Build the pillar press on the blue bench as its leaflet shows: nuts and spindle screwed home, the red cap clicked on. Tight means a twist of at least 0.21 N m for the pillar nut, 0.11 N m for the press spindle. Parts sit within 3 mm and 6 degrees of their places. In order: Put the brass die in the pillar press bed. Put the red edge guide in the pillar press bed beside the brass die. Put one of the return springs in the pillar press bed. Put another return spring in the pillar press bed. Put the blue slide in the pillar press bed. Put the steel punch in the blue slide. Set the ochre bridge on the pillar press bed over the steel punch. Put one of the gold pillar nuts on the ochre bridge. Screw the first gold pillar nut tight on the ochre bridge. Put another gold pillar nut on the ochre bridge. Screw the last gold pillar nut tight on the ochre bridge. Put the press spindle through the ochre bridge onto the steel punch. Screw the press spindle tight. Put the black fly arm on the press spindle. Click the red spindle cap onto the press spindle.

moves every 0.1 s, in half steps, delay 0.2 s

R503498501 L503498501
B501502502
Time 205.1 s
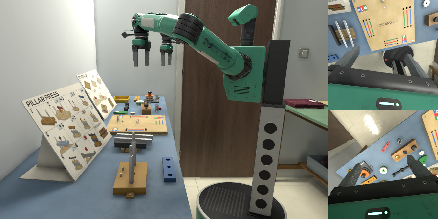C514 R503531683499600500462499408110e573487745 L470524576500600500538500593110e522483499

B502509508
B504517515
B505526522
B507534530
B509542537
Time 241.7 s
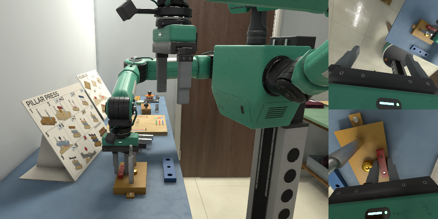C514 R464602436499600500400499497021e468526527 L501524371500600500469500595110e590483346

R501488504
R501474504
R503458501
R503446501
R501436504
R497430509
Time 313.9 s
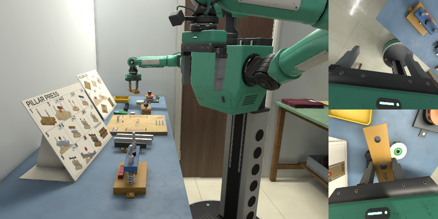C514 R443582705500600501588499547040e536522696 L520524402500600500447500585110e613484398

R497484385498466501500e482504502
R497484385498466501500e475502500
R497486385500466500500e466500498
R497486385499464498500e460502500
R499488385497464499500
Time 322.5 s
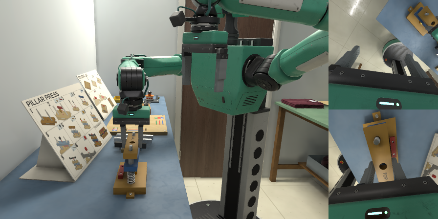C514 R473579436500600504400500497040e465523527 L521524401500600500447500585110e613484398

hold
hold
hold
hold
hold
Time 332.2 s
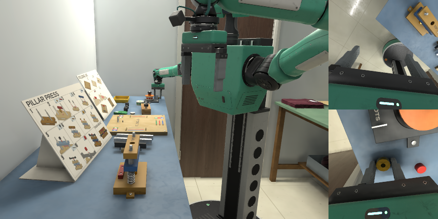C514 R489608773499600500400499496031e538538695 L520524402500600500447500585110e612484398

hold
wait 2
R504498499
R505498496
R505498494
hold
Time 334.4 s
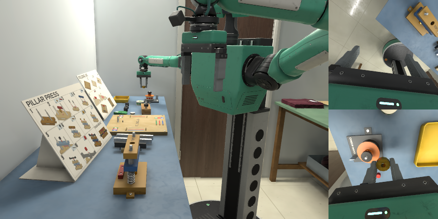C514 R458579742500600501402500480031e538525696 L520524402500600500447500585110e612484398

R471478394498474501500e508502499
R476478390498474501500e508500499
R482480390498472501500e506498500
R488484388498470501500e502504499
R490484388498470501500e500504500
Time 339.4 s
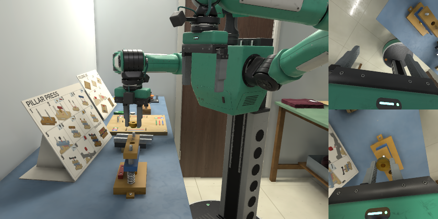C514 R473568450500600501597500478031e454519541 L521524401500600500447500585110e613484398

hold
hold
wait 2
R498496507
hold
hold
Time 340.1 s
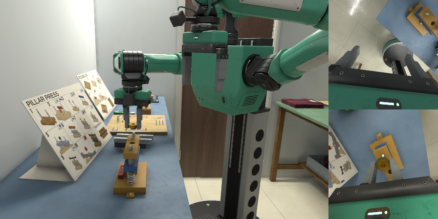C514 R472568450500600501597500477031e454519541 L521524401500600500447500585110e613484398

R501498504
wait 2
R501502504
R505510503499500498500
R505512503
R503508503
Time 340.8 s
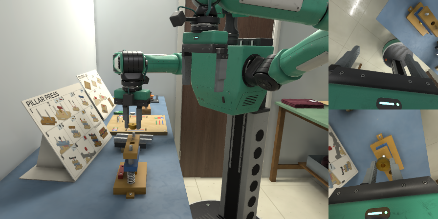C514 R472569450501600501597499477031e454520541 L521524401500600500447500585110e613484398

R501506502
R501506502
R501504502
R501504504
hold
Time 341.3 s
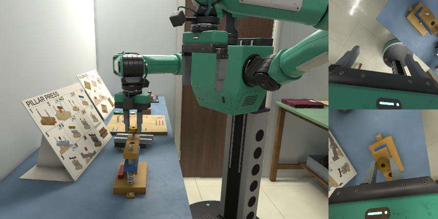C514 R473572450501600500597499477031e454521541 L521524401500600500447500585110e613484398

hold
hold
R501502502
R501506504
R501508504
R501508504500506500500
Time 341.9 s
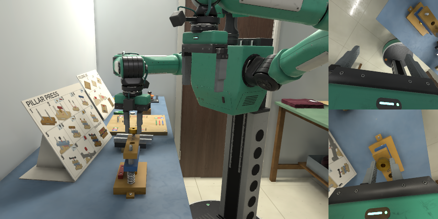C514 R473573450501600501597499477031e453522541 L521524401500600500447500585110e613484398

R501504502500544500500
R501500502501584502500
R501500502501602502500
R501498502501604502500
R501498502503604501500
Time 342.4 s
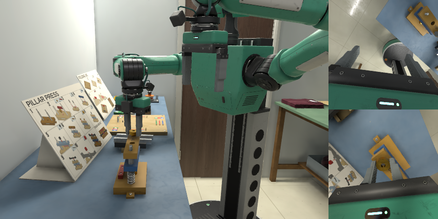C514 R473574450501600500580499440031e453523542 L521524401500600500447500585110e613484398

R501498502503604501500
R503498501501606502500
R503498501501606502500
R503498501503606501500
R503498501503604501500
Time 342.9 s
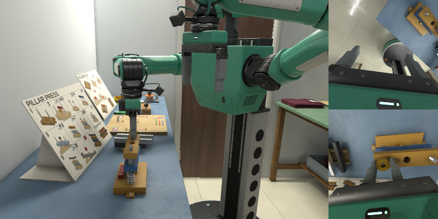C514 R472574451501600500493500400031e453523542 L521524401500600500447500585110e613484398

R502498499503604501500
R502498499501606502500
R502498499500606500500
R501498497500604500500
R501498497501604502500
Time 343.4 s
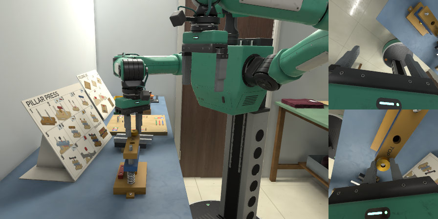C514 R473574451501600501413501451031e453522542 L521524401500600500447500585110e613484398

R499498498501606502500
R499498498499606503500
R499498498499606503500
R499498498501606502500
R499498498501606502500
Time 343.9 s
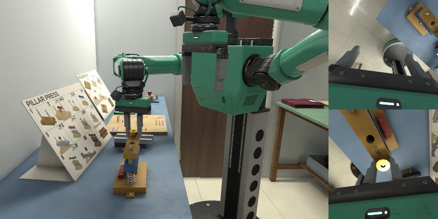C514 R473574451501600501411501546031e453523542 L521524401500600500447500585110e613484398

R498498501501604504500
R498498501501604504500
R498498501501606502500
R498498501501606502500
R498498501503606501500
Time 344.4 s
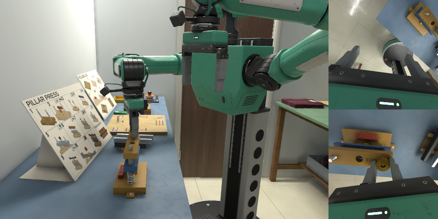C514 R473574451501600500489500599031e453523542 L521524401500600500447500585110e613484398

R499496503503606501500
R499496503503606501500
R499496503503598501500
R499496503503560501500
R499496504500522500500
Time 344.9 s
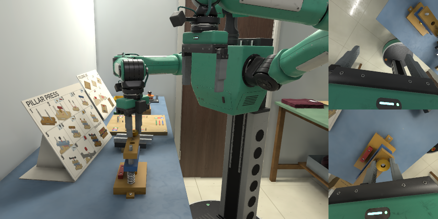C514 R473574450501600500577499563031e453522542 L521524401500600500447500585110e613484398

hold
hold
R499496504500498500510
R499496504500498500509
hold
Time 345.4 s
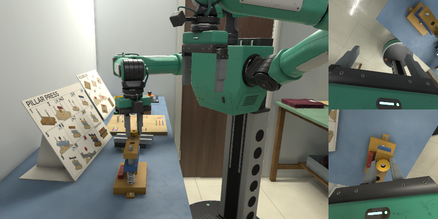C514 R473574450501600500588499548031e453522542 L521524401500600500447500585110e613484398

R501498502500500500500
R501498502500492500500
R503498501500456500500
R501498504499416498500
R501498504497396499500
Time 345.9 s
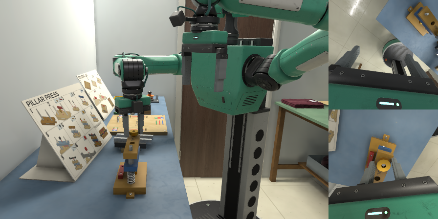C514 R473574450501600501584499554040e453522542 L521524401500600500447500585110e613484398

R501498504497392499500
R501498502497392499500
R501498502499394498500
R501498504500394500500
R501498504498392501500
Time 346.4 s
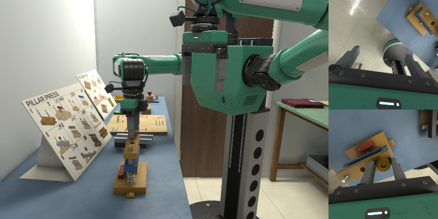C514 R473574450501600500503500600040e453522542 L521524401500600500447500585110e613484398

R501498502497392499500
R501498502497394499500
R501498504499394498500
R501498504499394498500
R501498502497392499500
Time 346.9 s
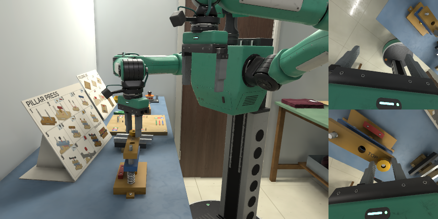C514 R473574450501600500417501556040e453522542 L521524401500600500447500585110e613484398

R501498502497392499500
R501498504499394498500
R501498504499394498500
R501498504497394499500
R501498502497392499500
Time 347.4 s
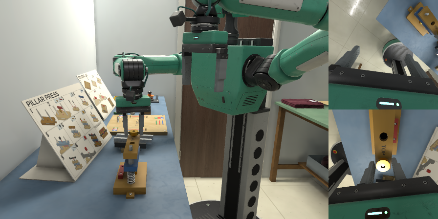C514 R473574450501600501409501460040e453522542 L521524401500600500447500585110e613484398

R501498502497392499500
R501498504499394498500
R501498504499394498500
R501498502497392499500
R501498502497392499500
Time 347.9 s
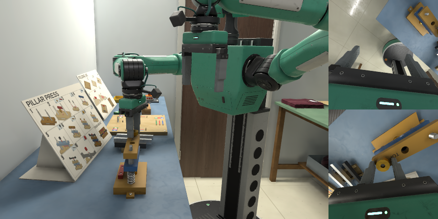C514 R473574451501600501485501401040e453522542 L521524401500600500447500585110e613484398

R501498504500400500500
R501498504500438500500
hold
hold
R501498504500500500460
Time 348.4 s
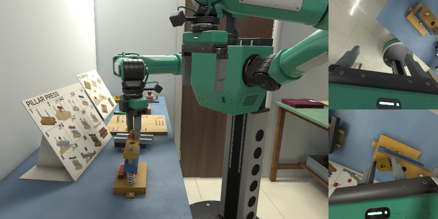C514 R473574450501600501560500420040e453522542 L521524401500600500447500585110e613484398

hold
R501498502
R501498502
R501498502500508500500
R501498502500546500500
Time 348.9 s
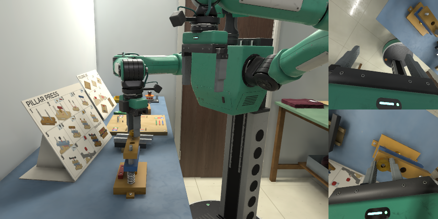C514 R473574451501600501560500420030e453522542 L521524401500600500447500585110e613484398

R501498502501584502500
R501498502501602502500
R501498502501608502500
R501498502501608502500
R501498502503608501500
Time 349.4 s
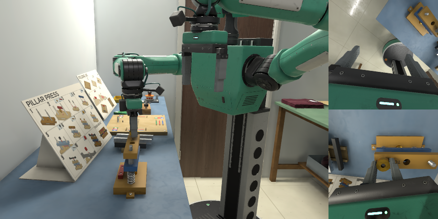C514 R473574451502600500501500400030e453522542 L521524401500600500447500585110e613484398

R501498502503608501500
R501498502503608501500
R501498502503608501500
R501498502503606501500
R501498502503606501500
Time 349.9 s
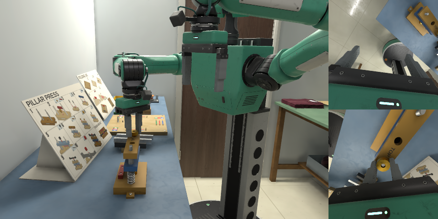C514 R473574451501600500416501446030e453522542 L521524401500600500447500585110e613484398

R501498502503608501500
R501498502501608502500
R501498502501608502500
R501498502501608502500
R501498502501606502500
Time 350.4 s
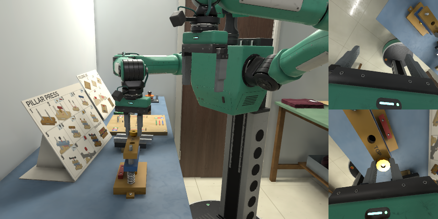C514 R473574451501600500409501542030e453522542 L521524401500600500447500585110e613484398

R501498502501606502500
R501498502503608503500
R501498502503608503500
R501498502503608501500
R501498502503606501500e503508495
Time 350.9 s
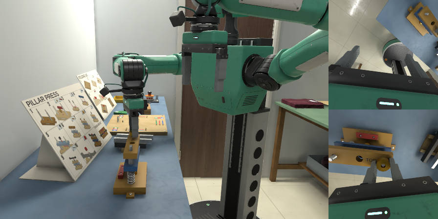C514 R473575451501600500487500599030e453521542 L521524401500600500447500585110e613484398

R501498502503606501500
R501498502503608501500
R501498502503600501500
R501498502502562499500
R501498502502522499500
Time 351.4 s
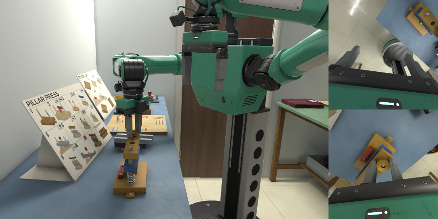C514 R473575451501600500577500564030e453522542 L521524401500600500447500585110e613484398

hold
hold
R501498502500500500510
R501498502500500500509
hold
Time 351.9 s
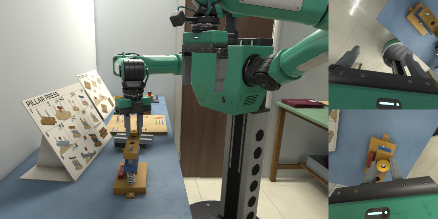C514 R473575451501600500587499549032e453522542 L521524401500600500447500585110e613484398

hold
R501498504499476498500
R501498504499432498500
R499498504499402498500
R501498504497394499500
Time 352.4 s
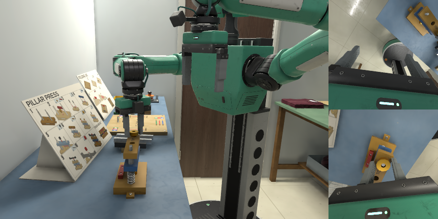C514 R473575450501600500574499568039e453522542 L521524401500600500447500585110e613484398

R501498502497394499500
R501498502498394501500
R501498504498392501500
R501498504499392498500
R501498504499394498500
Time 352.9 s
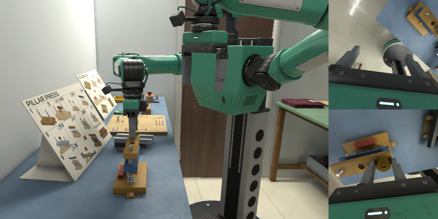C514 R473575450501600500482500598039e453522542 L521524401500600500447500585110e613484398

R501498502497394499500
R501498502497394499500
R501498504497392499500
R501498504497392499500
R501498502497394499500
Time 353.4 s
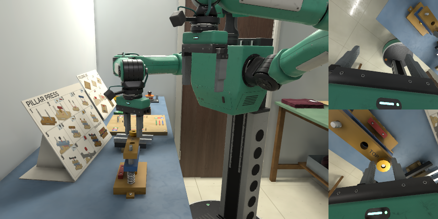C514 R473575450501600500407501538039e453522542 L521524401500600500447500585110e613484398

R501498502500394500500
R501498504500392500500
R501498504497392499500
R501498504497394499500
R499498503499394498500
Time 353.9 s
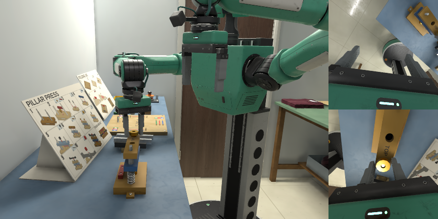C514 R473575450501600500419501442039e453522542 L521524401500600500447500585110e613484398

R501498502499394498500
R501498502499394498500
R501498504497392499500
R501498504497392499500
R501498504499394498500
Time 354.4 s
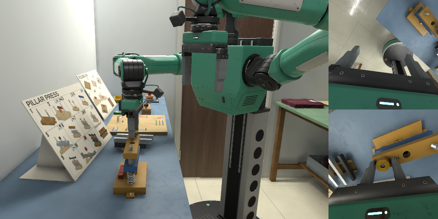C514 R473575450501600500506500400039e453522542 L521524401500600500447500585110e613484398

R501498502500418500500
R501498502500460500500
hold
hold
R501498504498500501461
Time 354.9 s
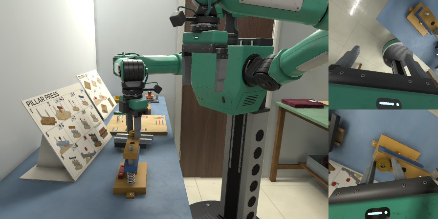C514 R473575450501600501560500420039e453522542 L521524401500600500447500585110e613484398

hold
hold
hold
R501498502500524500500
R501498502500568500500
R501498502500598500500
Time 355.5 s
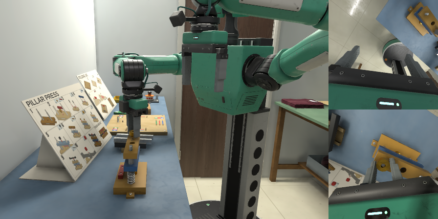C514 R473575450501600500558500419031e453522542 L521524401500600500447500585110e613484398

R501498502503606501500
R501498502503606501500
R501498502503606501500
R501498502503606501500
R501498502503608501500
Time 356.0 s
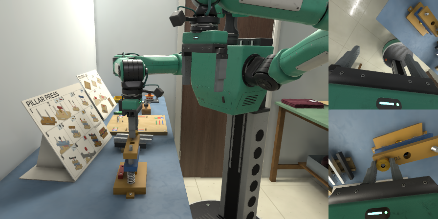C514 R473575451501600500471500404031e453522542 L521524401500600500447500585110e613484398

R501498502503608501500
R501498502503608501500
R501498502501606502500
R501498502501606502500
R500498500501608502500
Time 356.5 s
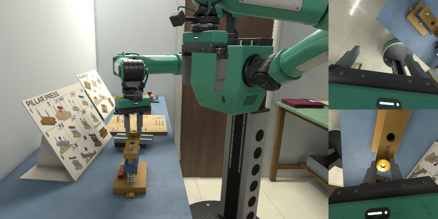C514 R473575451501600501404501474031e453522542 L521524401500600500447500585110e613484398

R500498500501608502500
R500498500501606502500
R501498502501606502500
R501498502501608502500
R501498502501608502500
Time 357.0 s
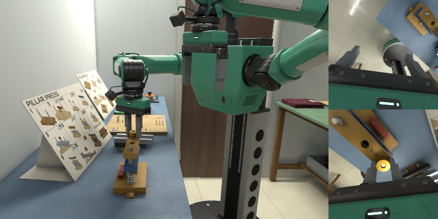C514 R473575451501600500426501567030e453522542 L521524401500600500447500585110e613484398

R501498502503606501500e503508495
R501498502503606501500
R501498502503608501500
R501498502503608501500
R501498502503608501500
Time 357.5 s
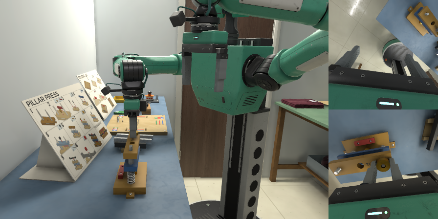C514 R473575451502600500517500598030e453522542 L521524401500600500447500585110e613484398

R501498502503606501500
R501498502503582501500
R501496502502540499500
R501496502502512499500
hold
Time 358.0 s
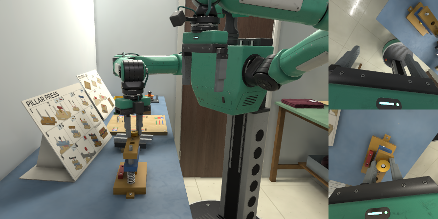C514 R473575451501600500585499553030e453522542 L521524401500600500447500585110e613484398

hold
R501496502500498500510
R501496502500498500509
R501498502
hold
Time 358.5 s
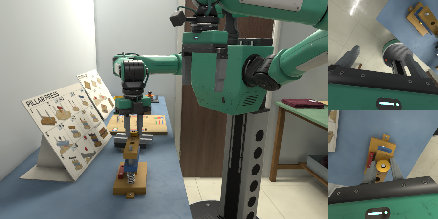C514 R473575451501600500587499548041e453522542 L521524401500600500447500585110e613484398

R501498504499476498500
R501498504499434498500
R501498504499404498500
R501498504497394499500
R501498502497392499500
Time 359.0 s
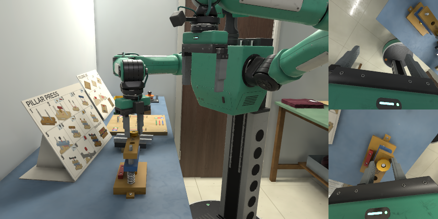C514 R473575450501600500574499567039e453522542 L521524401500600500447500585110e613484398

R501498502498392501500
R501498504498392501500
R501498504497394499500
R501498502499394498500
R501498502499394498500
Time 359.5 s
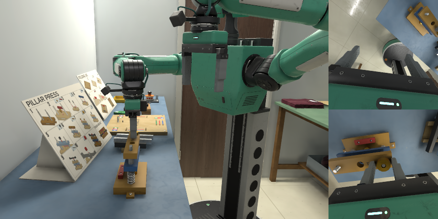C514 R473575450501600500473500596039e453522542 L521524401500600500447500585110e613484398

R501498504497392499500
R501498504497392499500
R501498504497394499500
R501498502497394499500
R499498503498392501500
